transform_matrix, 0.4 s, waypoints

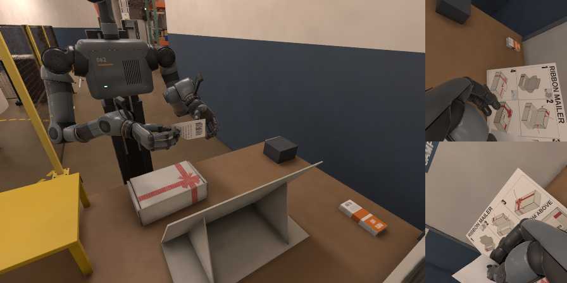R 583 67 268, 21 98 -2, 95 -21 -23, 0, tips 16 41 123, 24 52 125, 6 53 124, -13 48 121. L 577 187 262, 85 -51 -13, -30 -67 68, 61, tips 17 -7 124, 27 -84 124, 6 -85 124, -16 -86 121. Base. Camera 1132 -126 563, -74 46 -50, 52 86 2
right matrix: 0.224 0.952 0.209 0.583 -0.028 -0.208 0.978 0.067 0.974 -0.225 -0.020 0.268; gripper: 0.000; thumb: 0.016 0.041 0.123; index: 0.024 0.052 0.125; middle: 0.006 0.053 0.124; ring: -0.013 0.048 0.121
left matrix: 0.434 -0.296 0.851 0.577 0.538 -0.673 -0.508 0.187 0.723 0.678 -0.133 0.262; gripper: 0.061; thumb: 0.017 -0.007 0.124; index: 0.027 -0.084 0.124; middle: 0.006 -0.085 0.124; ring: -0.016 -0.086 0.121
base: 0.000 0.000 0.000

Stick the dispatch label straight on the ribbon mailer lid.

right matrix: 0.163 0.981 0.103 0.590 -0.018 -0.102 0.995 0.052 0.987 -0.164 0.001 0.265; thumb: 0.020 0.063 0.113; index: 0.023 0.039 0.118; middle: 0.006 0.046 0.121; ring: -0.012 0.048 0.121
left matrix: 0.381 -0.623 0.683 0.567 0.309 -0.611 -0.729 0.193 0.871 0.489 -0.040 0.265; gripper: 0.048; thumb: 0.017 -0.014 0.124; index: 0.027 -0.078 0.124; middle: 0.006 -0.079 0.125; ring: -0.016 -0.079 0.121
base: 0.000 0.000 0.001
